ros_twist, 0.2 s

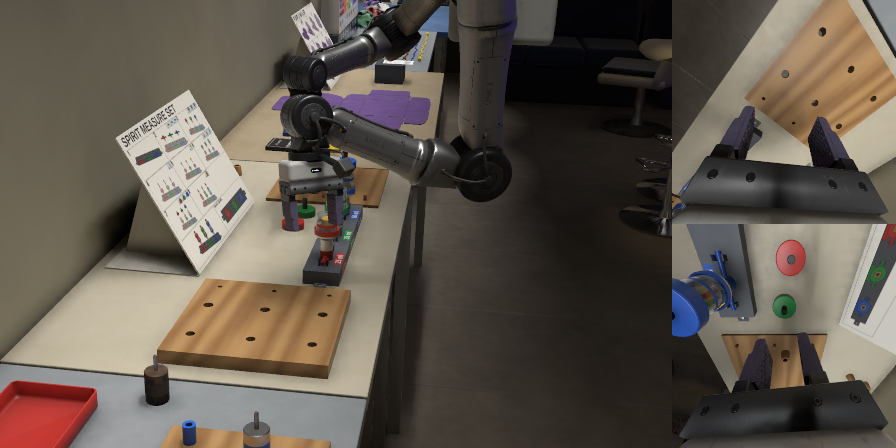R 393 -175 152, -1 0 -100, 98 18 -1, 34. L 288 316 179, -11 18 -98, 84 54 0, 67. Base. Camera 57 1659 701, 13 -92 -36, -99 -15 2

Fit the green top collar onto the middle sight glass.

right_twist: {linear: {x: 0.001, y: 0.000, z: -0.149}, angular: {x: 0.00, y: 0.00, z: 0.00}}
right_gripper: {position: 0.034}
left_twist: {linear: {x: 0.000, y: 0.000, z: 0.000}, angular: {x: 0.00, y: 0.00, z: 0.00}}
left_gripper: {position: 0.067}
cmd_vel: {linear: {x: 0.000, y: 0.000}, angular: {z: 0.00}}
